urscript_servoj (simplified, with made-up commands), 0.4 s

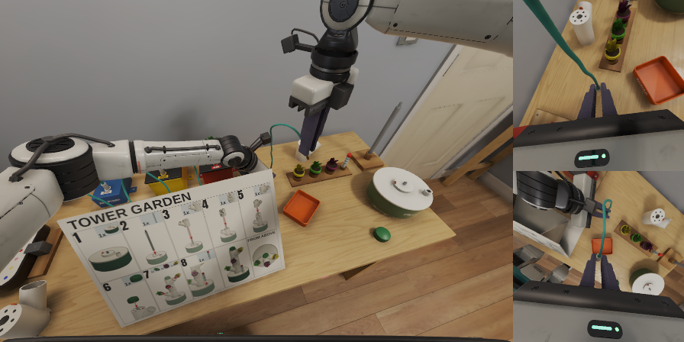R joints 110 29 -99 90 107 -91 20, 483 -120 287, 1 1 -100, 64 -77 0, 12. L joints 77 16 -102 75 68 -36 17, 594 -50 57, 39 -45 -80, -79 -61 -4, 12. Torso joints 394. Base. Head 0 49. Camera 148 0 581, 66 0 -75, 0 -100 0
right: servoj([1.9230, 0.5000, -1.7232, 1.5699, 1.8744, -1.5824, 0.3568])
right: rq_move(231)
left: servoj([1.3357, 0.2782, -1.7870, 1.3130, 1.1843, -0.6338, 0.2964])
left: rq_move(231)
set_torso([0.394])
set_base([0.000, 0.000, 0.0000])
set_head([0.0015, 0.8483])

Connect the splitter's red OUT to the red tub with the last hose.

right: servoj([1.8809, 0.4126, -1.6989, 1.5447, 1.8197, -1.4749, 0.3978])
right: rq_move(254)
left: servoj([1.4622, 0.4251, -1.7490, 1.5640, 1.2193, -0.7553, 0.3633])
left: rq_move(255)
set_base([0.000, 0.000, 0.0001])
